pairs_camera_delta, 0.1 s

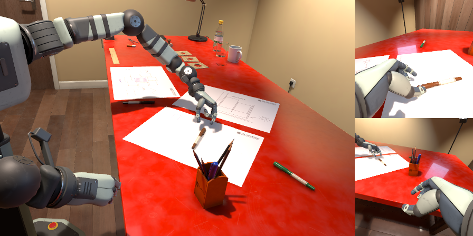R -155 144 546, -12 34 93, 99 8 10, 19, tips 13 17 104, 12 61 105, 6 36 62, -8 34 56. L 103 10 967, -19 95 -24, -98 -16 14, 20, tips 12 -16 105, 13 -62 106, 6 -36 62, -8 -33 55. Camera 525, 7 -86 -50

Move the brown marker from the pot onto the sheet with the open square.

R: position x=+0 y=+0 z=+0 rotation rx=+0.1 ry=+0.1 rz=-0.1 grip=+1 thumb thumb_x=+0 thumb_y=+0 thumb_z=+0 index index_x=+0 index_y=+0 index_z=+0 middle middle_x=+0 middle_y=+0 middle_z=-1 ring ring_x=+0 ring_y=+0 ring_z=-1 | L: position x=+5 y=-43 z=-11 rotation rx=+0.0 ry=+0.0 rz=+0.1 grip=+1 thumb thumb_x=+0 thumb_y=+0 thumb_z=+0 index index_x=+0 index_y=+0 index_z=+0 middle middle_x=+0 middle_y=+0 middle_z=+0 ring ring_x=+0 ring_y=+0 ring_z=+0
